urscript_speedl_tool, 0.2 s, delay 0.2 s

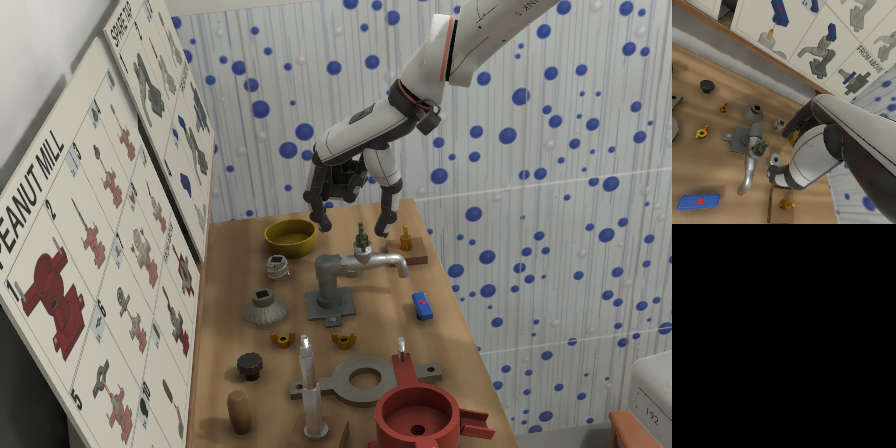R -23 560 997, -5 100 2, -97 -5 22, 40, tips 21 24 177, 22 109 178, 9 62 106, -14 57 93, -31 55 85. Base. Camera 668, -4 49 87, 100 9 0

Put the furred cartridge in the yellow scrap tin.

speedl(in_tool([0.042, -0.015, -0.051, -0.03, 0.00, -0.23]), a=5)
rq_move(224)
set_thumb([0.000, 0.032, 0.000])
set_index([0.001, -0.039, 0.000])
set_middle([0.000, 0.000, 0.000])
set_ring([0.000, 0.000, 0.000])
set_little([0.000, 0.000, 0.000])
set_base([0.000, 0.000, 0.00])
